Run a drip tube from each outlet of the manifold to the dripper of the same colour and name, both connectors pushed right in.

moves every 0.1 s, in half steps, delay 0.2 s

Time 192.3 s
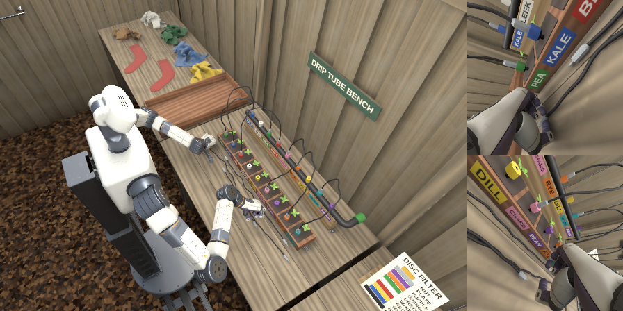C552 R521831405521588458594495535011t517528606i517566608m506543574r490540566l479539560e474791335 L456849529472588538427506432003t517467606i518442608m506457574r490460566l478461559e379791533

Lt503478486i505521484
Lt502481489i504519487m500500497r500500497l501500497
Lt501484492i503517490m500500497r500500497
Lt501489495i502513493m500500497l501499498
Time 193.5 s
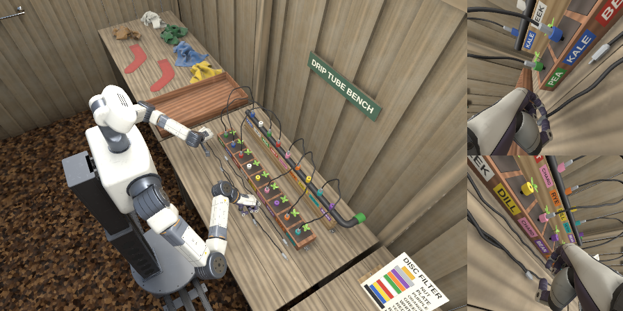C552 R515831413523588459591495540011t517528606i517566608m506543574r490540566l479539560e473795340 L451836533471587539425505434000t517465605i519443608m506456564r490459557l479460552e375784539

R457502554500488500500e499518543 L431466546508512511500m500499499r499498499l500499499e434432532
R461502549500490500500 L434466546508512511500
R471502541500492500500 L444470540507510508500
R474504534500492500500 L453476531505508507500
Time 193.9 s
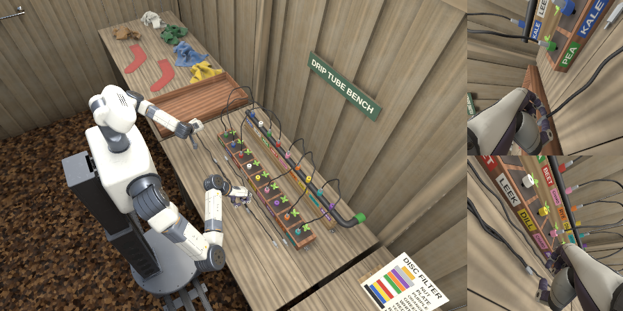C552 R506831425527588461587495548011t517528606i517566608m506543574r490540566l479539560e472799349 L437828543468582547419502441001t517465605i519443608m506455563r490458556l478459551e360772546

R483502523 L469484519502506505500
R492500510500498500500
hold
L502502501
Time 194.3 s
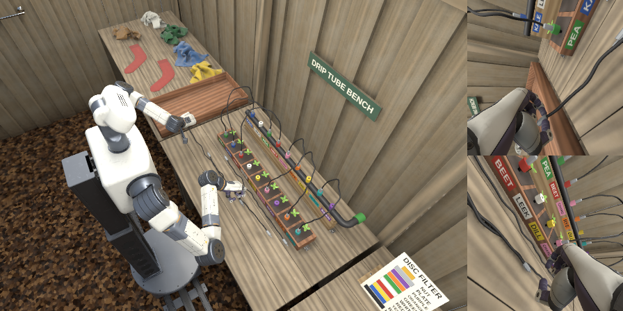C552 R501832432529588463585495553011t517528606i517566608m506543574r490540566l479539560e471802355 L427823550467579552415500447001t517465605i519443608m506455562r490457556l478458550e350761549

hold
hold
B500505500
B500514500
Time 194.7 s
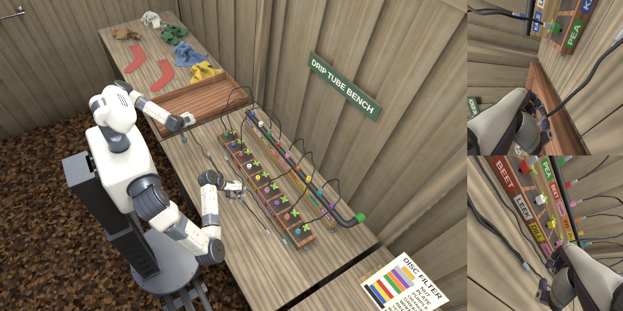C552 R501832432529588463585495553011t517528606i517566608m506543574r490540566l479539560e471802355 L427823550467579552415499447001t517465605i519443608m506455562r490457556l478458550e350760549

B499526500
B499538500
B499548500
B499555500
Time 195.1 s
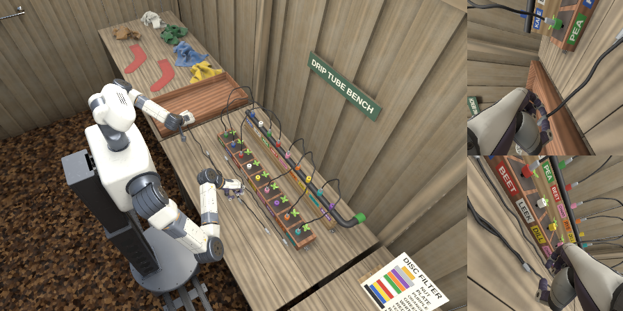C552 R499832436529588463585495553011t517528606i517566608m506543574r490540566l479539560e469802359 L424823554467579552415499447001t517465605i519443608m506455562r490457556l478458550e347761554

B499561500
B499565500
B499569500
B499570500
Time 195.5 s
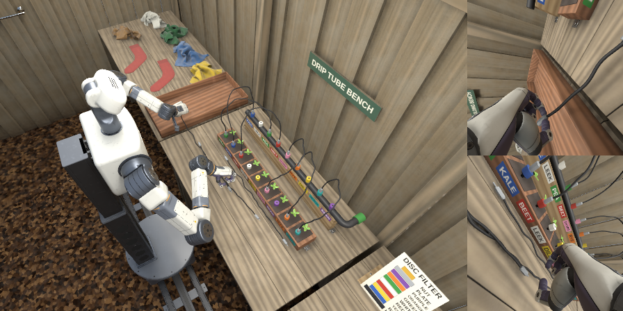C552 R487832456529588463585495553011t517528606i517566608m506543574r490540566l479539560e458802379 L413823574467579552415500447001t517465605i519443608m506455562r490457556l478458550e336761573

B499569500
B499564500
B499559500
B499552500
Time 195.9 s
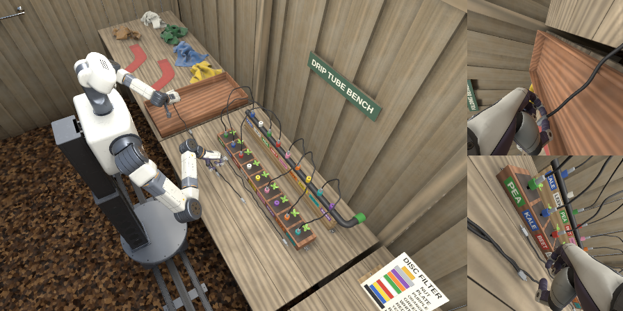C552 R472832481529588462585495553011t517528606i517566608m506543574r490540566l479539560e443802404 L398823599467579552415500447001t517465605i519443608m506455562r490457556l478458550e322761598

B499543500
B499534501
B500523501
B500511500
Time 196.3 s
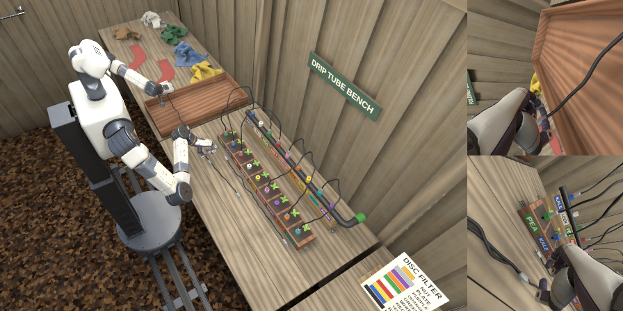C552 R461832501529588462585495553011t517528606i517566608m506543574r490540566l479539560e432802423 L387823619467579552415500447001t517465605i519443608m506455562r490457556l478458550e311760617

hold
hold
hold
hold
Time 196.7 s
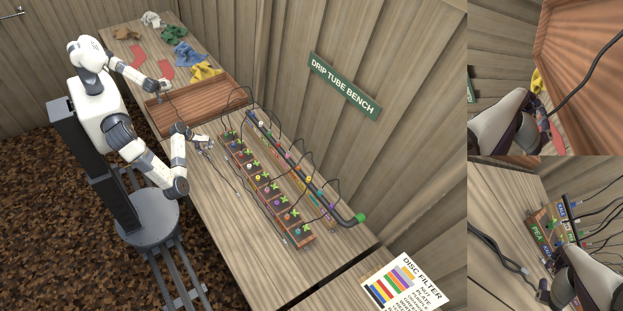C552 R458832506529588462585495553011t517528606i517566608m506543574r490540566l479539560e429802429 L384823624467579551415499447001t517465605i519443608m506455562r490457556l478458550e307760623

R498500504
hold
hold
hold
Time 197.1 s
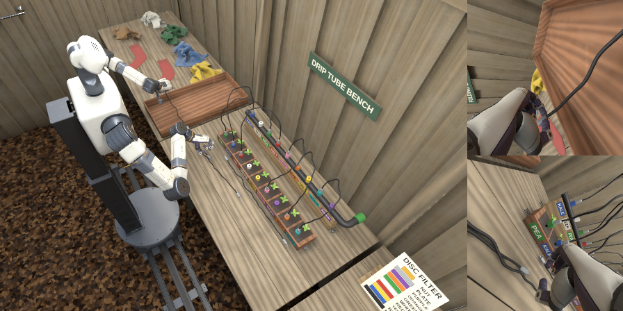C552 R458832506529588463585495553011t517528606i517566608m506543574r490540566l479539560e429802428 L384823624467579552415500447001t517465605i519443608m506455562r490457556l478458550e308761623

hold
hold
R516500479 Lt502489495i502513491
R531502456500498500500
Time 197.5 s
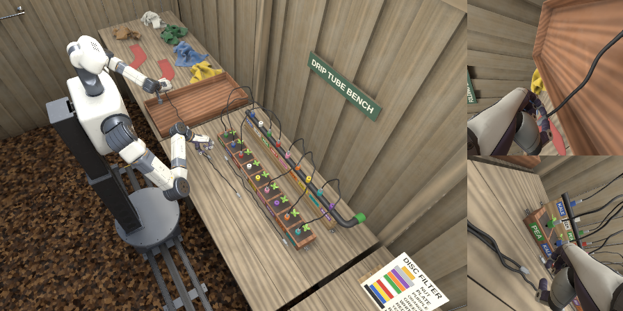C552 R458832506529588463585495553011t517528606i517566608m506543574r490540566l479539560e429802429 L384823624467579552415500447001t517465605i519443608m506455562r490457556l478458550e307761623

R547504432500496500500
R553506424500494500500
R559504418500494500500e512444408
R561504415500496500500e511434410
